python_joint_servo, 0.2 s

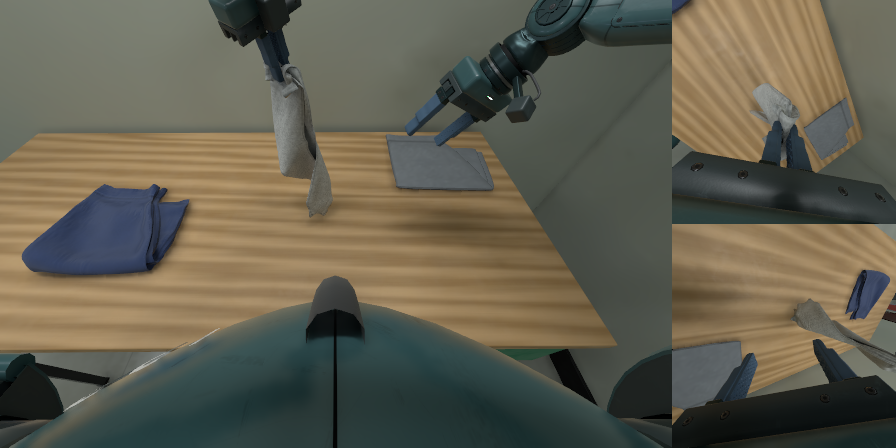R joints -54 137 46 90 145 -52 3, 529 -171 1051, 13 54 -83, -33 82 48, 78. L joints 113 23 -96 71 -76 84 94, 577 92 1140, 24 -14 -96, 67 -69 27, 8. Torso joints 395. Base. Head 0 52. Camera 105 0 1316, 62 0 -78, 0 -100 0
right.servo_j([-0.942, 2.395, 0.804, 1.576, 2.534, -0.901, 0.050])
right.gripper.move(0.078)
left.servo_j([1.978, 0.399, -1.681, 1.247, -1.320, 1.473, 1.637])
left.gripper.move(0.008)
torso.move(0.395)
base.move(0.000, 0.000, 0.000)
head.move(-0.002, 0.901)

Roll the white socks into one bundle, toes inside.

right.servo_j([-0.940, 2.387, 0.801, 1.615, 2.537, -0.849, 0.199])
right.gripper.move(0.082)
left.servo_j([2.023, 0.386, -1.654, 1.229, -1.297, 1.496, 1.691])
left.gripper.move(0.005)
torso.move(0.393)
